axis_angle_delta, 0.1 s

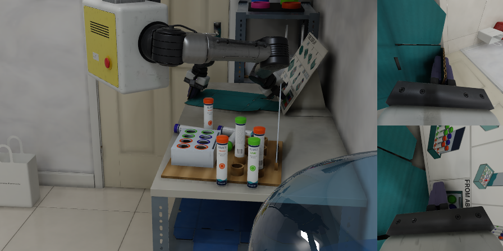R 690 -19 910, 75 9 -66, 64 -37 68, 0. L 435 276 879, -18 29 -94, -51 79 34, 3. Base. Camera -741 -1607 1528, 49 80 -34, 85 -52 0

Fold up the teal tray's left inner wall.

right position: 1.3 -1.1 -0.5; rotation: -0.51 -0.79 -0.34 1.0; gripper: 0.5
left position: -0.6 -0.4 -0.1; rotation: 0.18 0.92 -0.36 0.7; gripper: 0.0
